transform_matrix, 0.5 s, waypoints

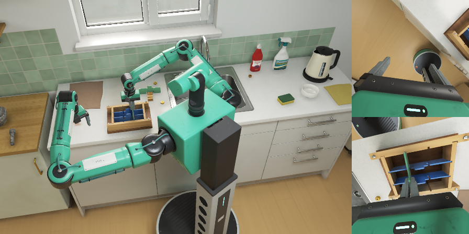R 570 64 108, 0 -1 -100, 50 87 -1, 3. L 465 444 256, 0 0 -100, 0 -100 0, 110. Base. Camera -728 727 1408, 57 -44 -70, -63 -78 -2
right matrix: -0.867 0.498 -0.001 0.570 0.498 0.867 -0.006 0.064 -0.003 -0.006 -1.000 0.108; gripper: 0.003
left matrix: 1.000 0.005 -0.001 0.465 0.005 -1.000 -0.001 0.444 -0.001 0.001 -1.000 0.256; gripper: 0.110
base: 0.000 0.000 0.000

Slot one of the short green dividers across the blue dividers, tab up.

right matrix: -0.871 0.491 0.001 0.570 0.491 0.871 -0.006 0.064 -0.004 -0.004 -1.000 0.106; gripper: 0.000
left matrix: 1.000 0.006 -0.002 0.465 0.006 -1.000 -0.004 0.443 -0.002 0.004 -1.000 0.256
base: 0.000 -0.001 0.000
